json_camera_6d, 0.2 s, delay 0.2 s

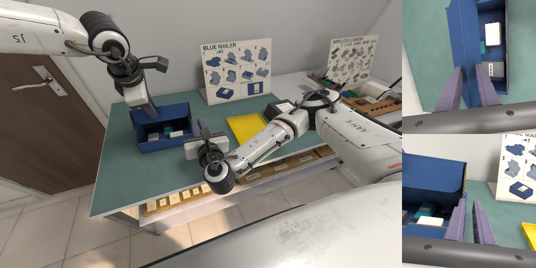R -19 -44 516, -23 -56 80, 97 -18 16, 14. L -173 -84 482, -1 32 95, 28 91 -31, 26. Base. Head -17 49. Camera 1325, 0 -66 -75
{"right": {"position": [-0.019, -0.044, 0.516], "rotation": [-0.051, -0.811, -0.583, 0.971, -0.178, 0.162], "gripper": 0.014}, "left": {"position": [-0.173, -0.084, 0.482], "rotation": [0.960, -0.260, 0.104, 0.279, 0.910, -0.307], "gripper": 0.026}, "base": [0.000, 0.000, 0.000], "head": [-0.302, 0.849]}

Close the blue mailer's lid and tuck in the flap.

{"right": {"position": [0.047, -0.080, 0.533], "rotation": [0.154, -0.846, -0.510, 0.956, -0.002, 0.293], "gripper": 0.030}, "left": {"position": [-0.174, -0.078, 0.487], "rotation": [0.973, -0.221, 0.073, 0.233, 0.937, -0.259], "gripper": 0.023}, "base": [0.000, 0.000, 0.000], "head": [-0.300, 0.849]}
